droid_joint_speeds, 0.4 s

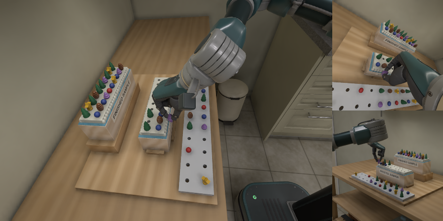R joints 109 45 -106 110 -116 84 -87, 572 -155 154, 0 0 -100, 89 -45 0, 2, tips 15 34 124, 16 57 126, 6 45 63, -10 42 56, -22 41 51. Torso joints 664. Camera 549 146 518, 7 -66 -75, -100 1 -10

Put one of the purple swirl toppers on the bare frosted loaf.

[-0.04, 0.21, -0.02, -0.22, -0.04, -0.16, -0.31, 1.00, 0.000, 0.000, 0.000, 0.000, 0.000, 0.000, 0.000, 0.000, 0.000, 0.000, 0.000, 0.000, 0.000, 0.000, 0.000, 0.000]
